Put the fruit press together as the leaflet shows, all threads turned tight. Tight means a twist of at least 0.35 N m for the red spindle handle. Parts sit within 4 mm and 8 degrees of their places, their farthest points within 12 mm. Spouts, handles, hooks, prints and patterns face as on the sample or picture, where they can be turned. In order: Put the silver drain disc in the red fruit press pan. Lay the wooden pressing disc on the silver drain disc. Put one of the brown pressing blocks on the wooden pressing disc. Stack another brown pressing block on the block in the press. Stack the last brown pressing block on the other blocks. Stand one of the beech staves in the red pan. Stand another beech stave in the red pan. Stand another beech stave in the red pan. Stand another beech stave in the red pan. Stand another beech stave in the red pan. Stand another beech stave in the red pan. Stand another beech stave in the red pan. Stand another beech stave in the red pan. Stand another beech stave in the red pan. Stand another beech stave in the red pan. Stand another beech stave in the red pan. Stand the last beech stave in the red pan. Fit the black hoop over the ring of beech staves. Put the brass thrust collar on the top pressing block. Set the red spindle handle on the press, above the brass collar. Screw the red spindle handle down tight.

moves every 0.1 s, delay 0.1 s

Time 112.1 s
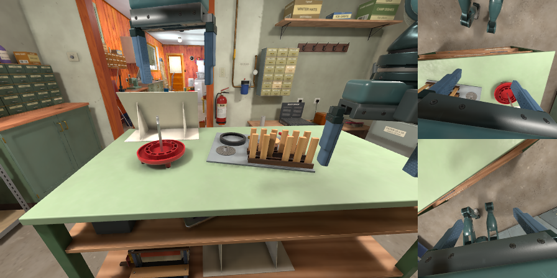C525 R562538303500600500597501477110e608497245 L486507325501600501403501525110e431480280 E514524

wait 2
R500501500
Re501497500 L500501500e497496500
Re502494500 Le496493500
Re503493501 Le495491500
Re503493501 Le495491501
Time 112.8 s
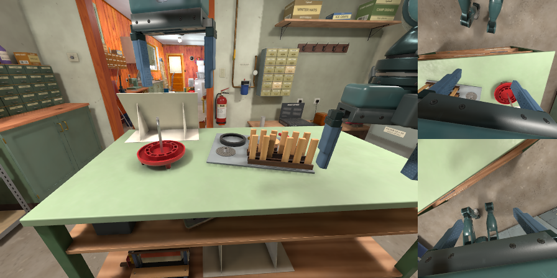C525 R562540304500600500597500477110e609497245 L486509325501600500403501525110e431480280 E514524

Re503491501 Le495489501
Re504490501 Le494488501
Re504489501 Le494486501
Re504488502 Le494485501
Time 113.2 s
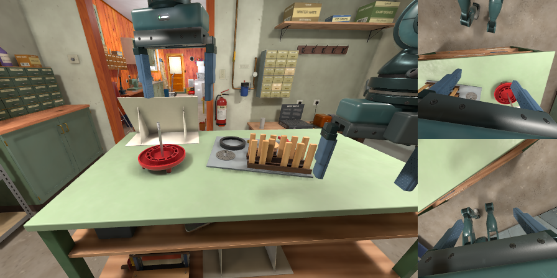C525 R562545303500600500597500476110e610499245 L486514325501600500403501525110e428481280 E514524

R500501500e504487502 Le494484502
Re504486502 L500501500e494483502
Re504486502 Le494483502
Re504486503 Le495483503
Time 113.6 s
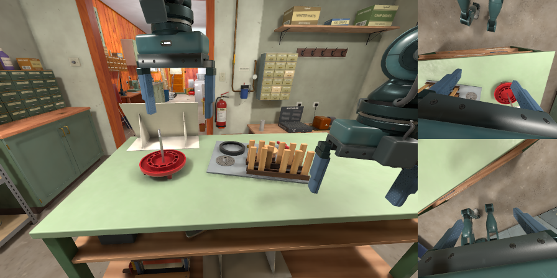C525 R562553304500600500597500476110e612501246 L486523325501600500403501525110e426482281 E514524

Re503486503 Le495483503
Re503486503 Le496483503
Re503486504 Le496483503
Re503486504 Le496483503
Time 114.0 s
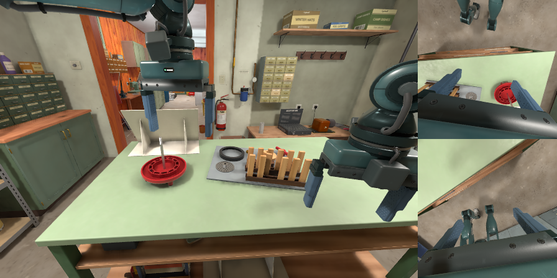C525 R562563304500600500597500476110e613504248 L486532325501600500403501525110e424483282 E514524

R500500500e502486504 Le497483504
Re502485504 Le497483504
Re502485504 Le498483504
Re502486505 Le498483504
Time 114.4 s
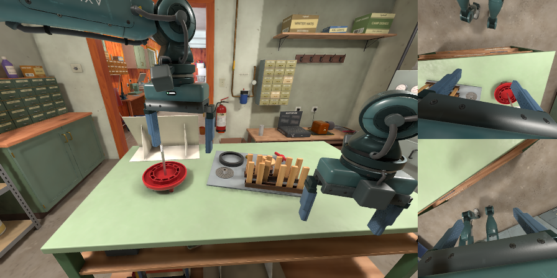C525 R562572304500600500597500476110e614506249 L486541325501600500403501525110e422484284 E514524

R500499500e502486505 L500499500e499483504
Re501486505 Le499483504
Re501487505 Le500484504
Re501489504 Le500487503
